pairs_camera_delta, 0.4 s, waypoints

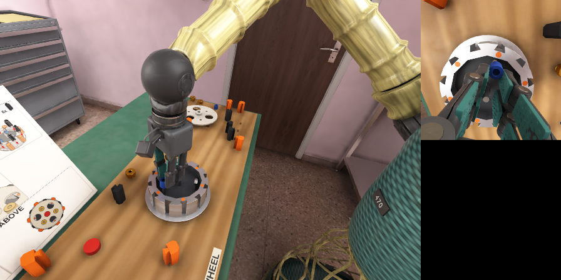R -92 79 472, -10 79 60, -72 -48 51, 17. Camera 463, 10 -79 -60

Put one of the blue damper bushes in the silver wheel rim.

position x=+0 y=+2 z=+2 rotation rx=-0.4 ry=+0.0 rz=-0.2 grip=-17
